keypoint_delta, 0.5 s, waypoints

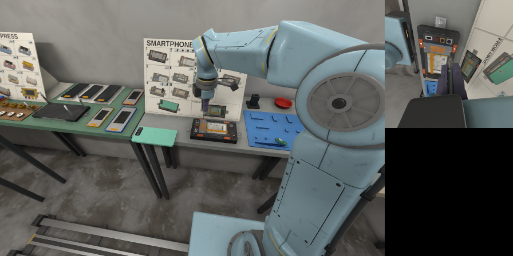R 46 328 424, 1 100 0, -24 1 97, 7. Base. Head 8 46. Camera 427, 0 72 70, 100 0 0

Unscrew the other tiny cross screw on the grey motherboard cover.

R500500503508501515489501487 B500500500
